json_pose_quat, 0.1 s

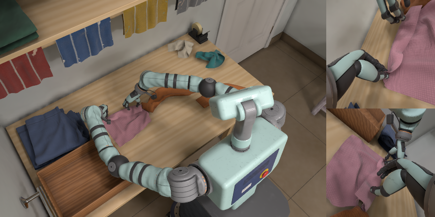R 621 122 866, 1 1 -100, 28 96 1, 33, tips 13 16 104, 18 62 105, 3 63 105. L 680 260 823, 1 -2 -100, -70 71 -2, 0, tips 13 -30 105, 18 -40 105, 3 -37 105. Base. Camera -114 496 2052, 44 -35 -83, -60 -80 2
{"right": {"position": [0.621, 0.122, 0.866], "rotation": [0.003, 0.143, 0.990, 0.004], "gripper": 0.033, "thumb": [0.013, 0.016, 0.104], "index": [0.018, 0.062, 0.105], "middle": [0.003, 0.063, 0.105]}, "left": {"position": [0.680, 0.260, 0.823], "rotation": [0.003, -0.381, 0.925, -0.010], "gripper": 0.000, "thumb": [0.013, -0.030, 0.105], "index": [0.018, -0.040, 0.105], "middle": [0.003, -0.037, 0.105]}, "base": [0.000, 0.000, 0.000]}

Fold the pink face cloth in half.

{"right": {"position": [0.619, 0.119, 0.869], "rotation": [0.016, 0.182, 0.983, 0.023], "gripper": 0.029, "thumb": [0.013, 0.017, 0.104], "index": [0.018, 0.061, 0.105], "middle": [0.003, 0.061, 0.105]}, "left": {"thumb": [0.018, -0.067, 0.084], "index": [0.015, -0.017, 0.091], "middle": [0.005, -0.026, 0.098]}}
